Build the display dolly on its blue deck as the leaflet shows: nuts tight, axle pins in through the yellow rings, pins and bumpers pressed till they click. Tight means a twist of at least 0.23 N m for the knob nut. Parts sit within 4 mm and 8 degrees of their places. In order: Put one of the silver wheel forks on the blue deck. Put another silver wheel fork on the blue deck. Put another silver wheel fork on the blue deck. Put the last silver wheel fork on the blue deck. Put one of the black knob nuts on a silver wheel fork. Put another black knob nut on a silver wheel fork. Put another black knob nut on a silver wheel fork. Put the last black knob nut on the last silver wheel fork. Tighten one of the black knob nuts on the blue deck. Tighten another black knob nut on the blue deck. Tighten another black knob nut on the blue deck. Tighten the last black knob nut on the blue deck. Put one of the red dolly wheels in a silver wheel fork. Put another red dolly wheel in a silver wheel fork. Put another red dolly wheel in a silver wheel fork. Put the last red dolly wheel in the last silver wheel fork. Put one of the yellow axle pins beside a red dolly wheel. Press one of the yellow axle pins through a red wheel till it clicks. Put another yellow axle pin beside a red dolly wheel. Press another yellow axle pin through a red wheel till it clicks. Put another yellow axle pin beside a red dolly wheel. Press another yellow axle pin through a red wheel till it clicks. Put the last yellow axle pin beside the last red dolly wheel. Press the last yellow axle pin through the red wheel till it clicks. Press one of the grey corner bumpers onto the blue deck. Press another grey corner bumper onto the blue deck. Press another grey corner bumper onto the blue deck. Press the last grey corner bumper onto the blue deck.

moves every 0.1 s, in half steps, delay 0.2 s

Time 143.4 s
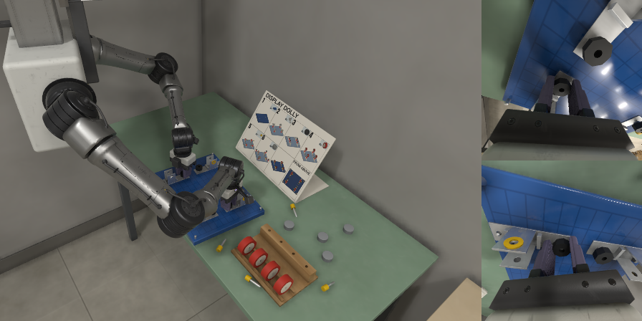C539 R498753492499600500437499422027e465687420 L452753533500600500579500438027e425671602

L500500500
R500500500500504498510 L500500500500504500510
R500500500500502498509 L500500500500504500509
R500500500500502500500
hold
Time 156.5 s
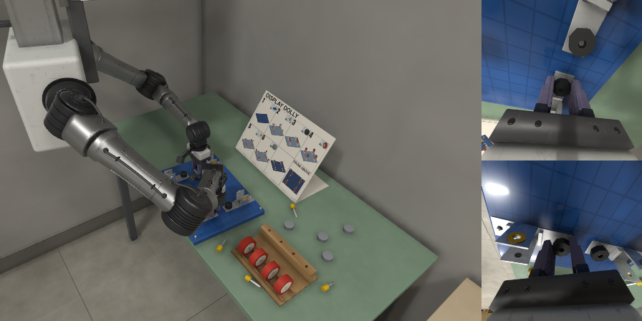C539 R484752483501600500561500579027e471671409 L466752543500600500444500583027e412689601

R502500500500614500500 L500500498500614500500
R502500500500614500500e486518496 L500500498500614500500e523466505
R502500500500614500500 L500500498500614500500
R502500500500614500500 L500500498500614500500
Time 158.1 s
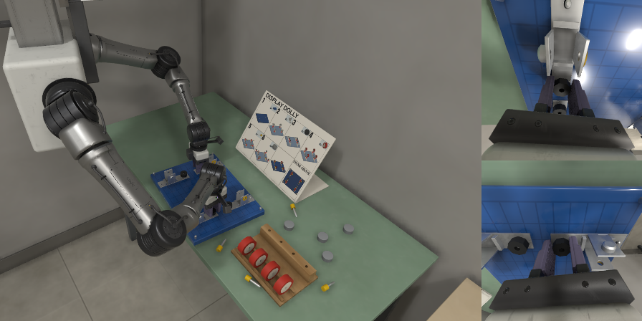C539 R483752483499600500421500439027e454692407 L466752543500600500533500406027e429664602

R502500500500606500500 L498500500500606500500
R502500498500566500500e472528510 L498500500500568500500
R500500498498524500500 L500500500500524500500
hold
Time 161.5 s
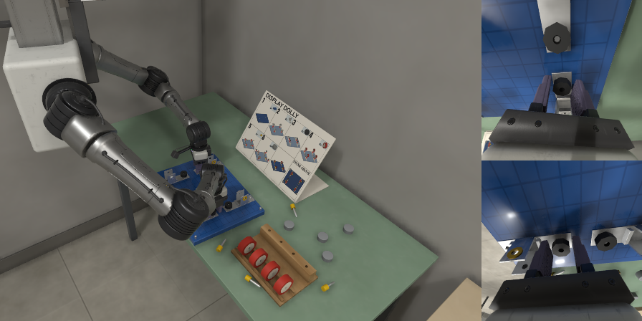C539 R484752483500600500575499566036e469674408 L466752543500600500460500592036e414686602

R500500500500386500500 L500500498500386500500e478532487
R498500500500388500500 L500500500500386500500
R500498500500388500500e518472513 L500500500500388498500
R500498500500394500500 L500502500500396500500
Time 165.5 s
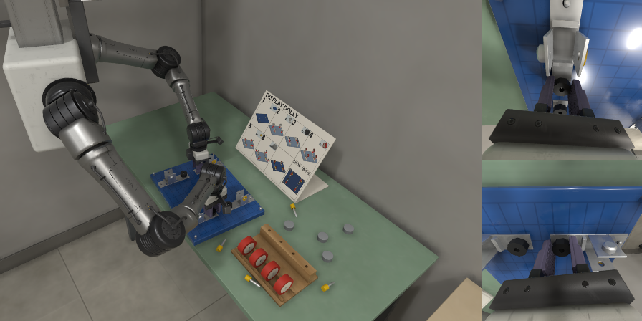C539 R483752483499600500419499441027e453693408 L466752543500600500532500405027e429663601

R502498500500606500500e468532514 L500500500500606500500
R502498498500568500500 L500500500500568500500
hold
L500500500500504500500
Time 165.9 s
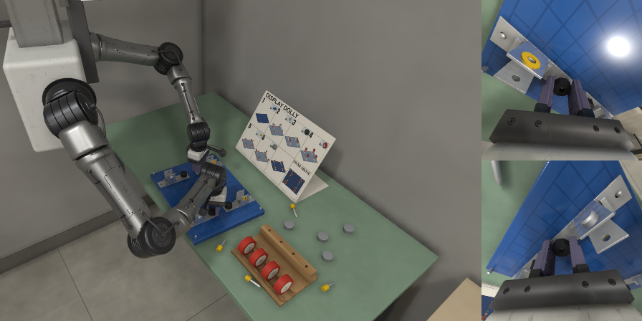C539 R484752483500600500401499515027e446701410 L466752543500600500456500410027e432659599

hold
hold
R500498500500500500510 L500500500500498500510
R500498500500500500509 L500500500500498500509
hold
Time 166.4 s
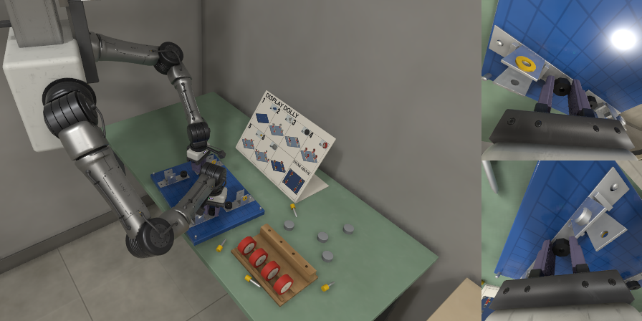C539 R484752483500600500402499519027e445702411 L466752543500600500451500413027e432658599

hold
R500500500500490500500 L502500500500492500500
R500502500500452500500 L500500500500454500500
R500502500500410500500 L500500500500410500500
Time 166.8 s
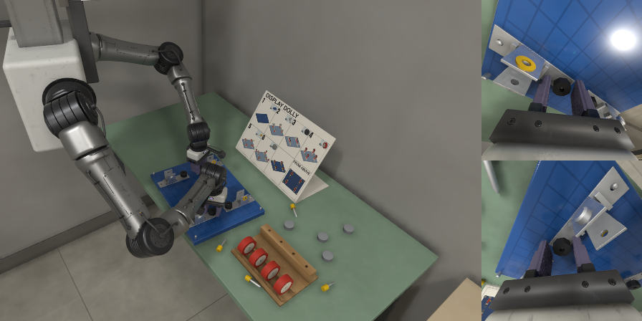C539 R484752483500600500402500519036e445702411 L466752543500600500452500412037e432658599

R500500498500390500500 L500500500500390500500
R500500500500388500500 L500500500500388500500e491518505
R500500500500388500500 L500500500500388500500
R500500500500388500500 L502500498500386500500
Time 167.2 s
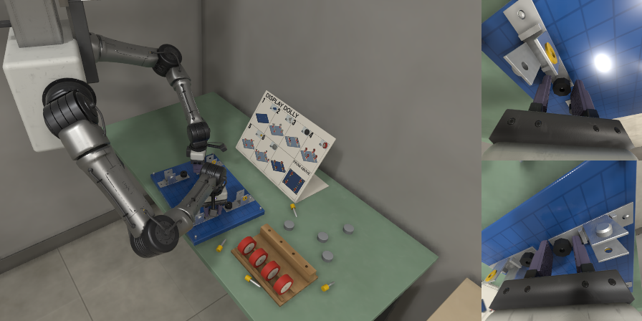C539 R484752483500600500407500464036e449697409 L466752543500600500505500400036e430662601

R500500500500386500500e529468494 L500500500500386500500
R498500500500386500500 L498500500500386500500
R500498498500388500500 L500500500500388500500
R500500500500388502500 L500500500500386500500e486526502
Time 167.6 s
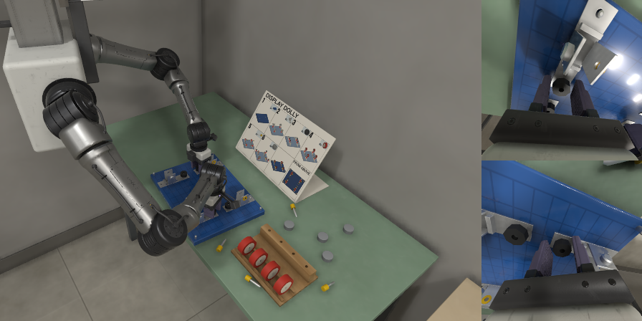C539 R484752483500600500465500406036e456691407 L466752543500600500578500438036e427666602

R500500500500386500500 L500500500500386500500
R500500500500386500500 L500500500500388500500
R500500500500388500500 L500500500500388500500e484526500
R500500500500386500500 L500500500500386500500
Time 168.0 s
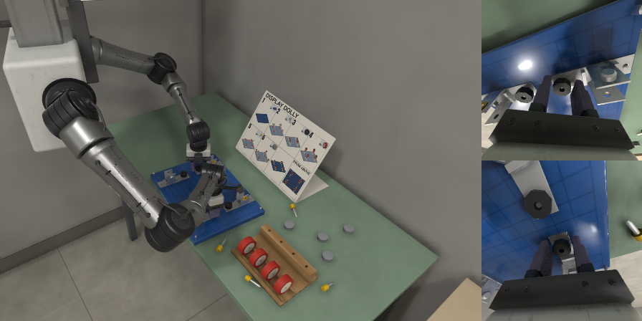C539 R484752483500600500546500411036e460685407 L466752543500600500599500517036e423672603

R500498500500386500500e524472503 L500500500500386500500
R500500500500386500500 L500502500500386500500e482528499
R500500500500386500500 L500500500500386500500
R500500500500388500500 L500500500500386500500
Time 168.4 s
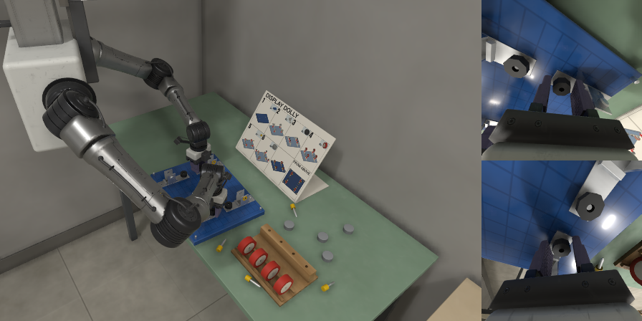C539 R484752483501600500597500476036e465680407 L466752543500600500553500585036e419678604

R500500500500386500500 L500502500500386500500
R500500500500388500500 L500500500500388500500e479530493
R502498500500388500500 L500500500500388500500
R502498500500386500500 L500500500500386500500
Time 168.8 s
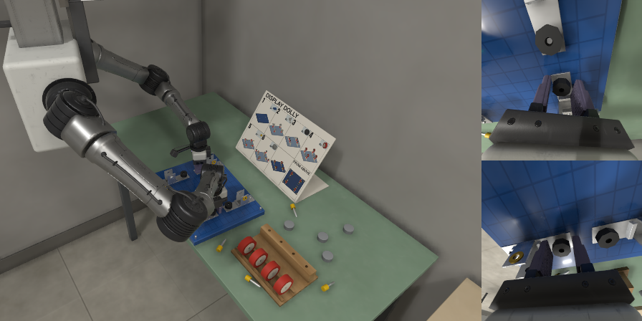C539 R484752482500600500582499557036e469675408 L466752543500600500471500596036e414685602

R500500500500386500500 L500500498500386500500e478532487
R498500500500386500500e518474513 L500500498500388500500
R500500502500386500500 L500500500500388500500
R502500500500394500500 L500502500500394500500
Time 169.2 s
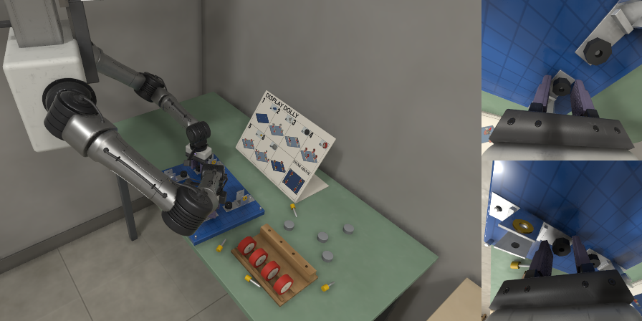C539 R484752482500600500512500599036e472670410 L466752543500600500409500542036e410692600

R498500500500434500500 L498502500502432500500
R500498500500476500500
R500500500 L502498500500498498500
hold
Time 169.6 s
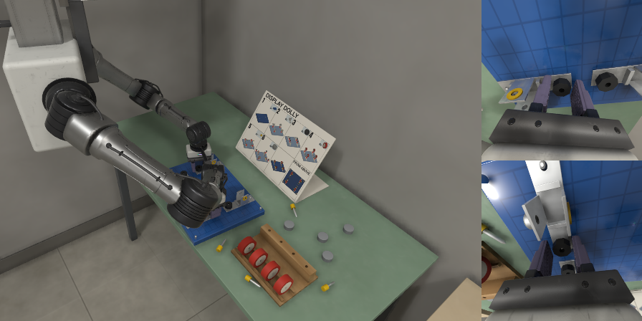C539 R484752483500600500445500583036e475666412 L466752543499600500404499473036e405699596

R500500500500502500464 L500500500500500500464
R500500500
hold
hold
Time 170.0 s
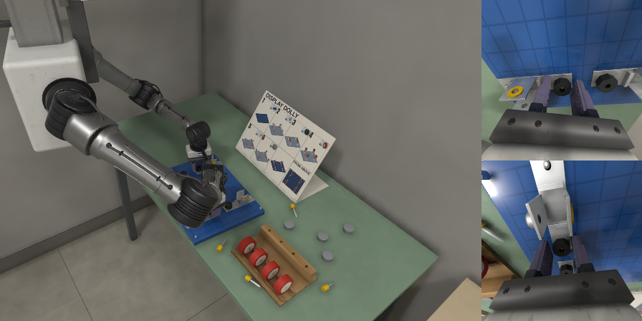C539 R484752483500600500444500583036e475666412 L466752543500600500404500471034e405699596

hold
hold
R500500500500508500500 L500500500500508500500e505494507
R500500500500546500500 L500500500500548500500e514482514
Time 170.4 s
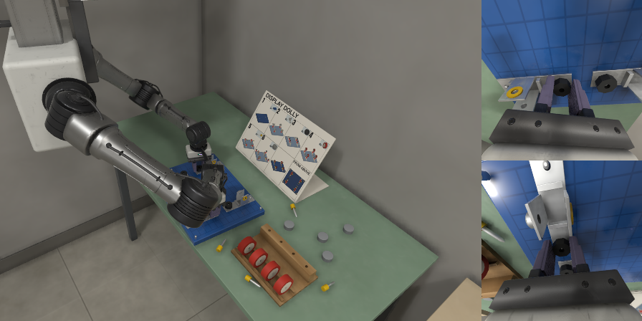C539 R484752483500600500444500583027e475666412 L466752543500600500404500472027e405699596

R500500500500588500500 L500500500500590500500
R500500500500610500500 L500500500500610500500
R500500500500614500500 L500500500500614500500e526462520
R500500500500614500500 L500500500500614500500
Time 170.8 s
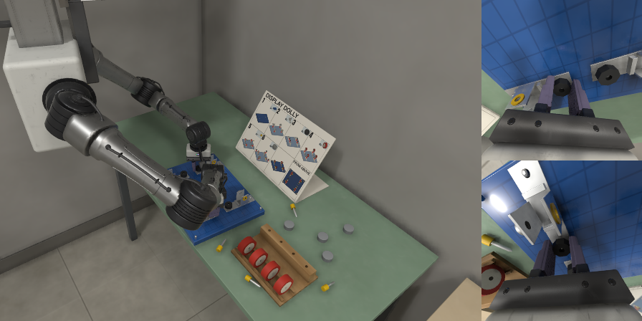C539 R484752483500600500474500597027e474668411 L466752543500600500400500505027e407696598

R500500500500614500500 L500500500500614500500
R500500500500614500500e488518496 L500500500500614500500e525466512
R500500500500614500500 L500500500500614500500
R500500500500614500500 L500500500500614500500
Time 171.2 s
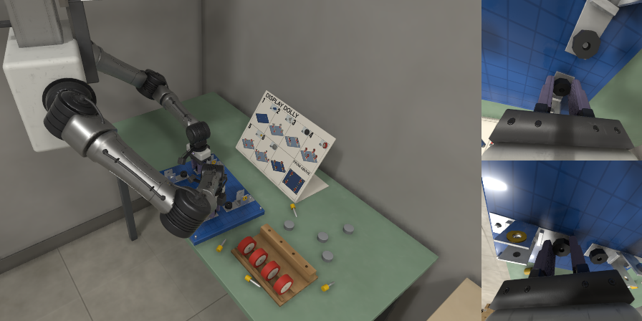C539 R484752483500600500556500583027e470673409 L466752543500600500438500579027e413688602

R500500500500614500500 L500500500500614500500e522466505
R500500500500614500500 L500500500500614500500
R500500500500614500500 L500500500500614500500
R500500500500614500500 L500500498500614500500
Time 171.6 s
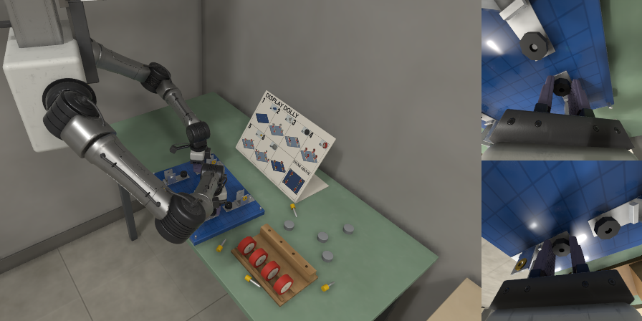C539 R484752482500600500599500513027e467678408 L466752543500600500518500598027e417681603

R502500500500614500500e484522500 L500500498500614500500e522468499
R502500500500614500500 L500500498500614500500
R502500500500614500500 L500500498500614500500
R502500500500614500500 L500500498500614500500
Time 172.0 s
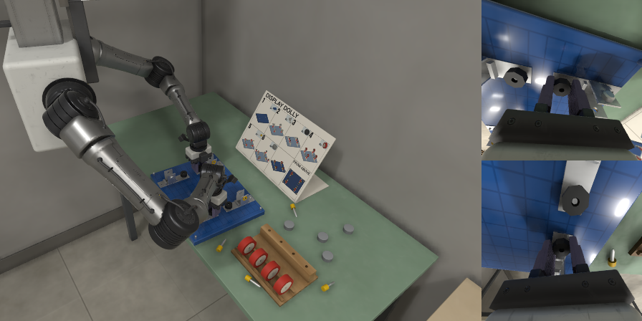C539 R484752483500600500575500434027e462683407 L466752543500600500586500551027e422674603

R502500500500614500500 L500500498500614500500e519470495
R502500500500614500500e479524503 L500500498500614500500
R502500500500614500500 L500500498500614500500
R502500500500614500500 L500500498500614500500
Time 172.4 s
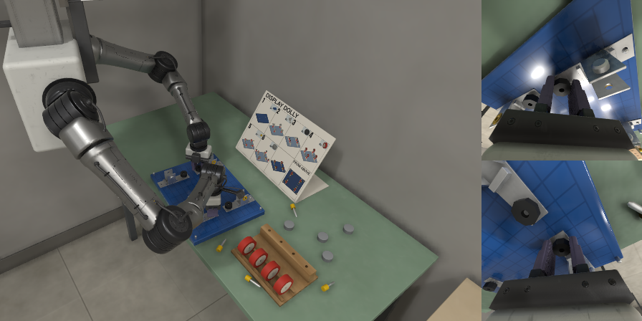C539 R483752483500600500500500400027e458689407 L466752543500600500595500469027e426669603

R502500500500614500500 L498500500500614500500
R502500500500614500500e475528507 L498500500500614500500e516474490
R502500500500614500500 L498500500500614500500
R502500500500614500500 L498500500500614500500
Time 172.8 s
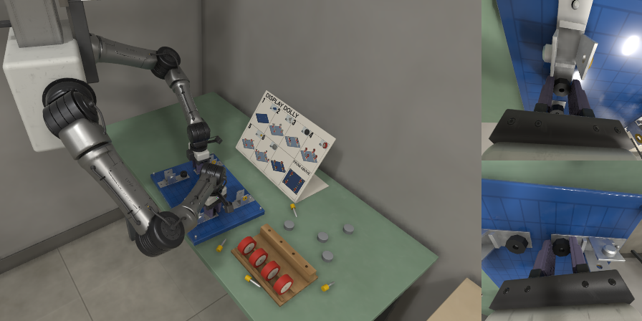C539 R484752483500600500425500434027e452695408 L466752543500600500540500408027e429664601

R502500500500606500500 L498500500500606500500
R500500500500566500500 L498500500500566500500
R500500500500524500500 L498500500500524500500
hold
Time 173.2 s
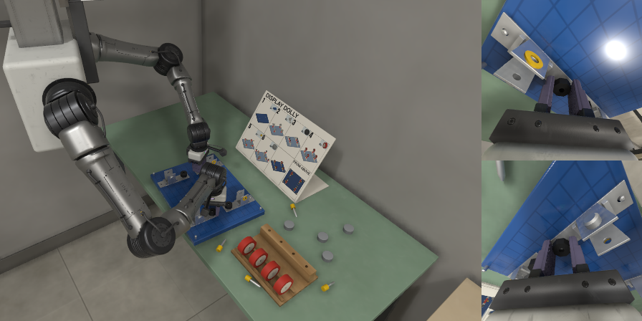C539 R484752483499600500401499511027e445702411 L466752543500600500459500409027e432659599

hold
R500500500500500500510 L498500500500500500510
R500500500500500500509 L498500500500500500509
hold
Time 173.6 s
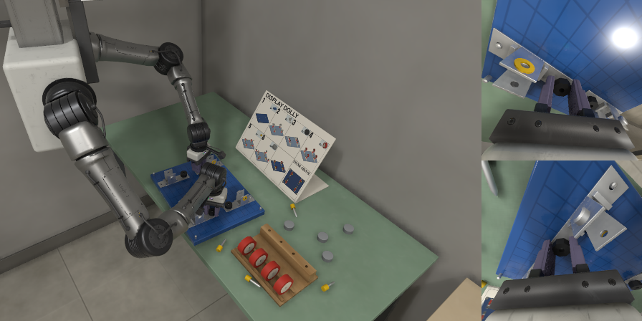C539 R484752483500600500402499521027e444703411 L466752543500600500449500414027e432658599

L498500500500498500500
hold
hold
R500500500500492500500 L502500502500492500500
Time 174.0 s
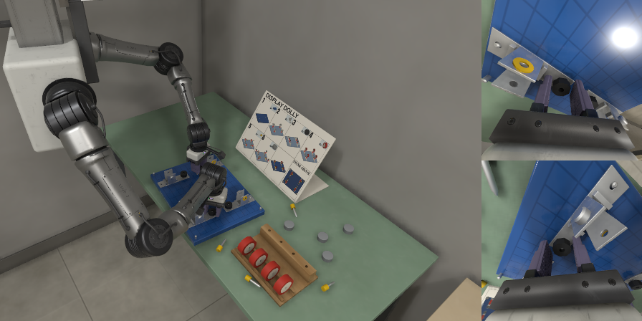C539 R484752483500600500402500522036e444703411 L466753542500600500449500414036e432659599

R500500500500452500500 L502500500500452500500e498502502
R500500500500410500500 L500500500500410500500
R502500498500392500500 L502500500500390500500
R500500500500388500500 L500500500500386500500
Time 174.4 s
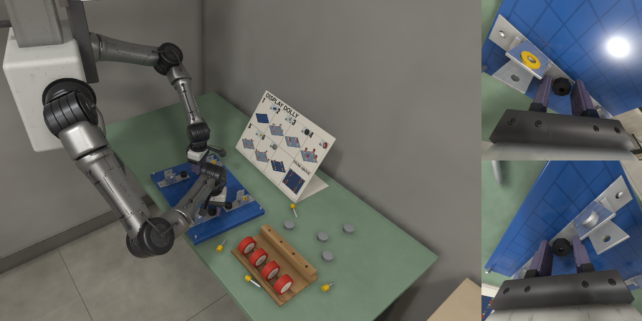C539 R483752483500600500400500498036e445702411 L466753543500600500471500404036e432659599

R500500500500386500500 L500500500500386500500e489520507
R500500500500386500500 L500500500500386500500
R500498500500388500500 L502500500500388500500
R500498500500386502500 L500500500500388500500
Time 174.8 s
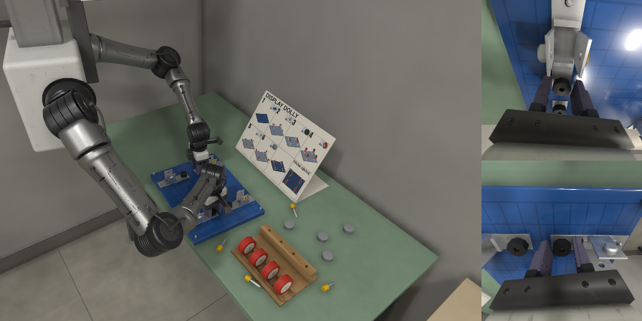C539 R484753483500600500435500424036e452695408 L466752543500600500553500415036e429663601

R500500500500386502500 L498500500500386500500e487522504
R500500498500388500500 L500500500500386500500
R500500500500388500500 L502500500500388500500
R500500500500386500500e526468500 L498502500500386500500
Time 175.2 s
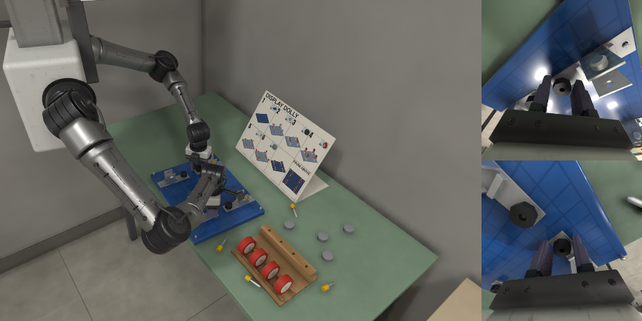C539 R484752482500600499524499403036e459688407 L466752543500600500600500493036e425670603

R500500500500386500500 L498500500500386500500
R502498500500386500500 L500500500500386500500e484526500
R500500500500386502500 L500500500500386500500
R500500500500386502500 L500500500500386500500
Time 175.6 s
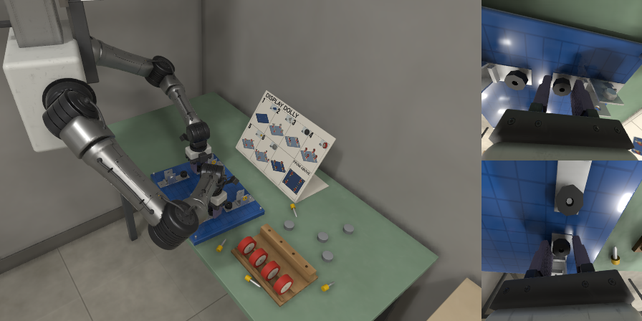C539 R484752482501600500583499444036e463683407 L466752543500600500578500562036e421675604

R500500500500388500500 L500502500500388500500
R500500500500388500500 L500502500500388500500e482528496
R500500500500388500500 L500500500500388500500
R500500500500386500500 L500498500500386500500
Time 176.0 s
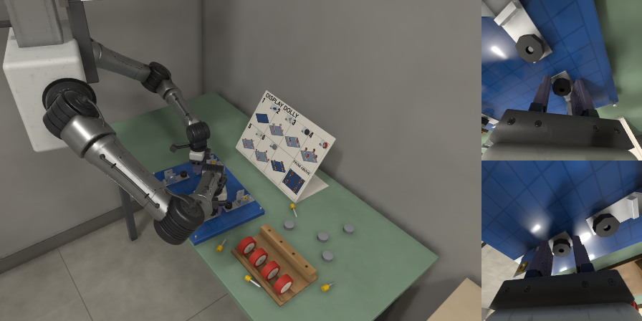C539 R484753483500600500593500535036e467677408 L466753543500600500495500600036e416683603

R500500500500386500500 L500500500500386500500e477532491
R500500500500386500500 L500502500500386500500
R500498500500388500500e519472509 L500500500500388500500
R500500500500386500500 L500500498500386500500
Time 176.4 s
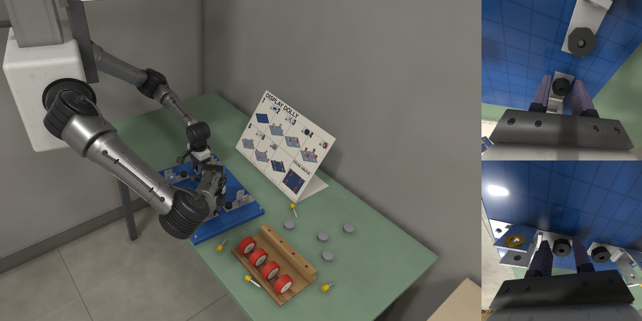C539 R484753483500600500545500589036e470674409 L466752543500600500429500570036e413688602

R500500500500386500500 L500500498500388498500e478532485
R500500500500394500500 L498502500500394500500
R500500500500434500500 L500500502500432500500
R500500500500476500500
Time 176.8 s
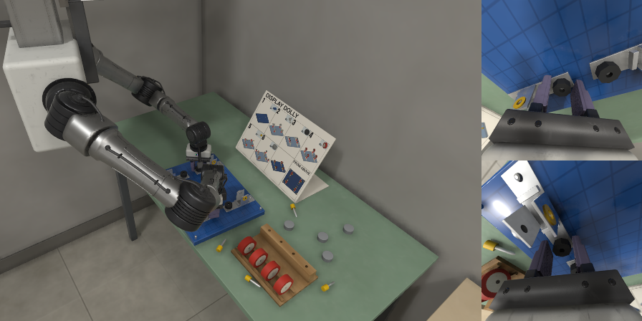C539 R484753482500600500464500593036e473668411 L466752542500600500400500494036e408695598

hold
hold
R500500500500500500464 L500500500500500500464
hold
hold
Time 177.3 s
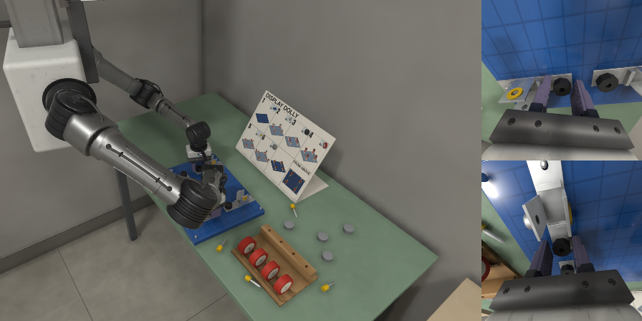C539 R484753483500600500446500584036e474667411 L466753543500600500403500474036e406698597

hold
hold
hold
R500500500500510500500 L500500500500508500500
R500500500500550500500 L500500500500546500500
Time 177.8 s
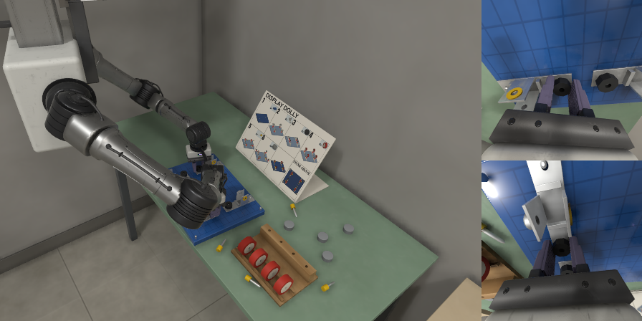C539 R484753483500600500446500584027e474667411 L466753543500600500403500474027e406698597

R500500500500592500500 L500500500500588500500e522470517
R500500500500614500500 L500500500500606500500
R500500500500618500500 L500500500500608500500
R500500500500620500500e487520494 L500500500500610500500e524464515
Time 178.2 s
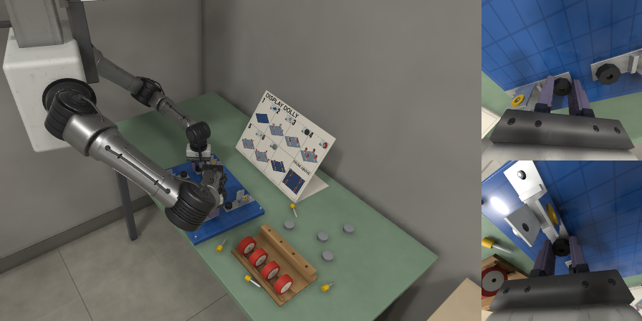C539 R484753483500600500479500598027e473669410 L466753543500600500400500508027e408695599

R500500500500620500500 L500500500500612500500
R500500500500618500500 L500500500500612500500
R500500500500618500500 L500500500500610500500e523468509
R500500500500620500500 L500500500500610500500
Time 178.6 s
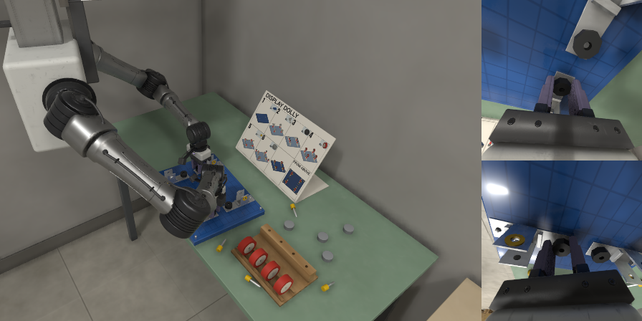C539 R484753482500600500562500578027e470674409 L466753543500600500437500578027e413688602

R500500500500620500500 L500500500500610500500
R500500500500618500500e484520498 L500500500500610500500e520468503
R500500500500618500500 L500500500500612500500
R502500500500618500500 L500500500500610500500
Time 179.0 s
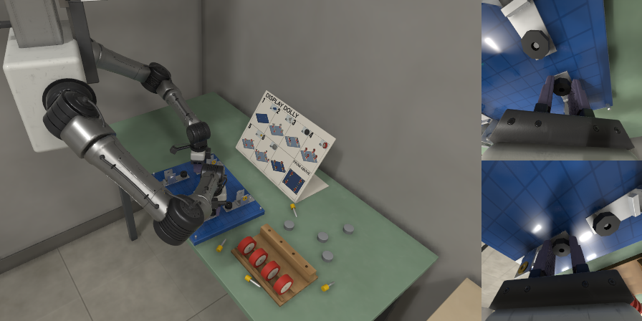C539 R484753482500600500600500502027e465679408 L466753543500600500514500599027e417681603

R502500500500618500500 L500500500500610500500e520470501
R502500500500618500500 L500500500500610500500
R502500500500618500500 L500500500500610500500
R502500500500620500500e478524501 L500500500500610500500e517472496
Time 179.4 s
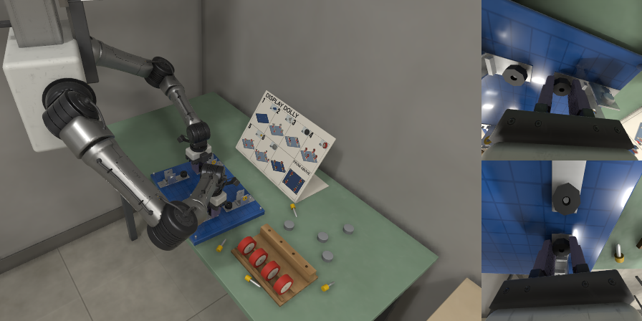C539 R483753482500600500565500424027e461684407 L466753543500600500582500557027e422675603

R502500500500618500500 L500500500500610500500
R502500500500618500500 L500500500500610500500
R502500500500612500500 L500500500500604500500
R502500500500572500500 L500500500500566500500
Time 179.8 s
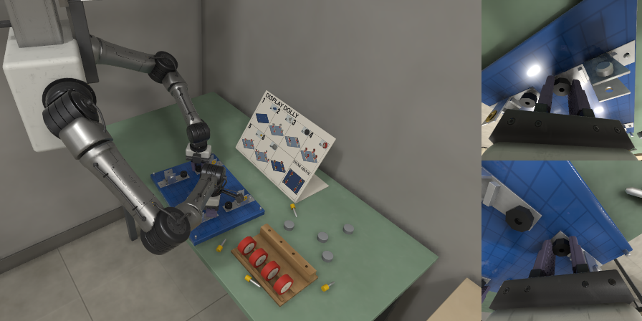C539 R483753483500600500483500402027e456690407 L466753543500600500598500478027e425669603

L500500500500526500500e506490497
hold
R500500500500504500500
hold
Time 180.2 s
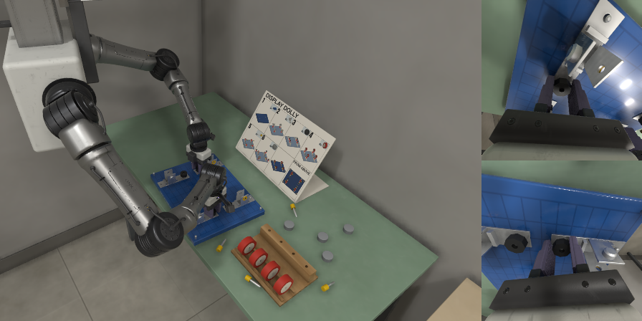C539 R484753483499600500436500423027e452695408 L466753543500600500577500436027e427666602

hold
R500500500500502500510 L500500500500502500510
R500500500500502500509 L500500500500502500509
hold
hold
